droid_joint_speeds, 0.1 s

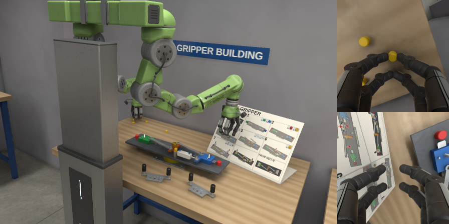R joints 30 -18 70 59 122 145 -68, 429 -398 1010, 0 1 -100, -94 34 0, 23, tips 19 -19 147, 18 19 147, -18 19 147, -18 -19 146. L joints 15 35 9 42 148 103 13, 603 340 872, 0 0 -100, 50 87 0, 11, tips 19 13 146, 18 -14 146, -18 -5 146, -18 7 146. Torso joints 832. Base. Camera -803 -823 1534, 80 51 -32, 55 -83 4

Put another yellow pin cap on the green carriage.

[0.00, -0.01, 0.00, 0.00, 0.00, 0.00, 0.00, 0.82, 0.000, 0.000, 0.000, 0.000, 0.000, 0.000, 0.000, 0.000, 0.000, 0.000, 0.000, 0.000, -0.01, -0.38, 0.54, 0.42, -0.41, 0.82, -0.23, 1.00, 0.000, 0.000, 0.000, 0.000, 0.000, 0.000, 0.000, 0.000, 0.000, 0.000, 0.000, 0.000, 0.000, 0.000, 0.000, 0.00]
